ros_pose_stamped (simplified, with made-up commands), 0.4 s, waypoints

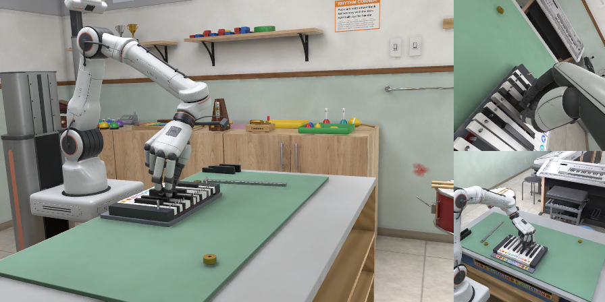R 513 -148 72, -22 -3 -97, 9 -100 1, 7, tips 22 53 177, 33 82 178, 8 81 177, -14 61 80, -31 60 72. Base. Camera 1200 -1173 387, -43 89 -17, 90 43 -4
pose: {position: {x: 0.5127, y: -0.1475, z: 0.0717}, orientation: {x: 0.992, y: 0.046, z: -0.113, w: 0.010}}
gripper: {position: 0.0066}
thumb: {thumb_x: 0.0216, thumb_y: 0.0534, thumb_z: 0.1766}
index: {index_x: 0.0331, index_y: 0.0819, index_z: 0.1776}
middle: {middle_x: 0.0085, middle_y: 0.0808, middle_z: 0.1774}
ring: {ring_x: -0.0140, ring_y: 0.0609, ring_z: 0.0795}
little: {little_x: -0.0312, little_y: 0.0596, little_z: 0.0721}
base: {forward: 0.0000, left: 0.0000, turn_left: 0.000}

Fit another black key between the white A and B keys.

pose: {position: {x: 0.5120, y: -0.1465, z: 0.0714}, orientation: {x: 0.994, y: 0.042, z: -0.098, w: 0.009}}
gripper: {position: 0.0000}
thumb: {thumb_x: 0.0248, thumb_y: 0.0725, thumb_z: 0.1696}
index: {index_x: 0.0314, index_y: 0.0718, index_z: 0.1739}
middle: {middle_x: 0.0080, middle_y: 0.0736, middle_z: 0.1742}
ring: {ring_x: -0.0143, ring_y: 0.0606, ring_z: 0.0790}
little: {little_x: -0.0307, little_y: 0.0596, little_z: 0.0721}
